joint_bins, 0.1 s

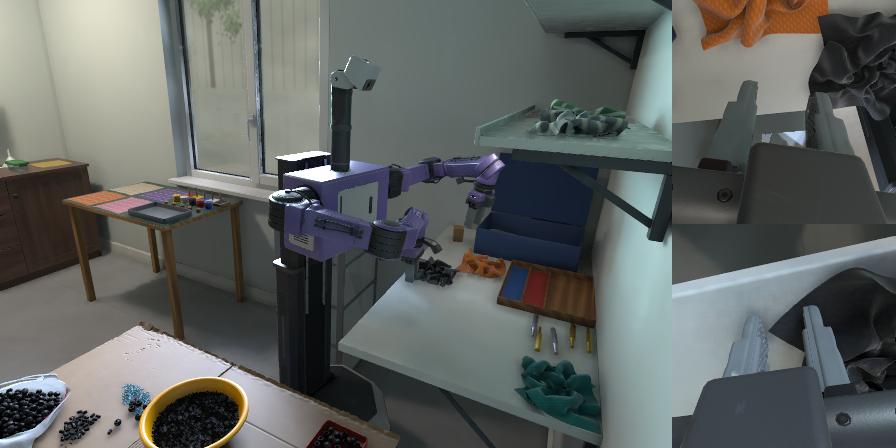R joints 83 -13 79 99 -70 -95 -50, 238 175 13, -1 5 -100, -20 98 5, 29. L joints 87 94 107 124 -21 -144 81, 338 400 183, -17 2 -98, -15 -99 0, 39. Torso joints 692. Base. Camera 887 -968 651, -62 71 -33, 75 67 2

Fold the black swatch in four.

128 126 128 126 128 128 128 56 128 128 128 128 128 128 128 106 128 128 128 128
